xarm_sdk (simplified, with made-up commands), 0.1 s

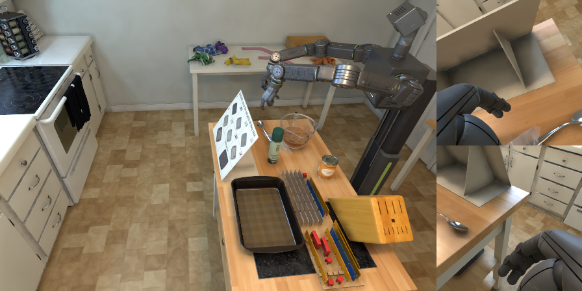R 599 -285 1047, -34 39 -86, 89 42 -17, 22, tips 13 22 105, 20 56 105, 5 57 105, -8 34 55, -18 33 50. L 629 59 1143, -36 -33 -87, -78 -41 48, 81, tips 13 10 103, 20 -88 105, 5 -89 105, -9 -34 55, -18 -33 51. Base. Camera 827 1337 1894, 4 -76 -64, -100 -8 3
right.set_servo_cartesian([599.0, -284.7, 1046.7, -169.0, -29.3, 110.0])
right.set_gripper_position(234)
right.move_thumb(12.9, 21.8, 104.9)
right.move_index(20.1, 56.4, 105.5)
right.move_middle(5.4, 56.7, 105.0)
right.move_ring(-8.2, 34.3, 55.0)
right.move_little(-18.3, 32.6, 50.2)
left.set_servo_cartesian([628.7, 59.0, 1143.1, 151.2, -6.3, -58.6])
left.set_gripper_position(850)
left.move_thumb(12.8, 9.8, 103.4)
left.move_index(19.7, -87.7, 104.7)
left.move_middle(5.5, -89.1, 105.2)
left.move_ring(-8.7, -33.6, 55.4)
left.move_little(-18.2, -32.5, 50.7)
base.move(0.0, 0.0, 0.0)

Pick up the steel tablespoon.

right.set_servo_cartesian([614.5, -221.5, 1040.2, -168.6, -21.9, 110.4])
right.set_gripper_position(222)
right.move_thumb(12.9, 22.5, 104.9)
right.move_index(20.1, 55.8, 105.5)
right.move_middle(5.4, 56.1, 105.0)
right.move_little(-18.1, 33.1, 49.9)
left.set_servo_cartesian([617.9, 56.3, 1087.8, 143.7, -4.7, -49.5])
left.set_gripper_position(666)
left.move_thumb(12.8, -3.4, 104.5)
left.move_index(19.7, -74.2, 105.3)
left.move_middle(5.5, -76.6, 105.2)
left.move_ring(-8.1, -33.2, 56.2)
left.move_little(-17.9, -32.5, 50.6)
base.move(0.0, -0.1, 0.0)
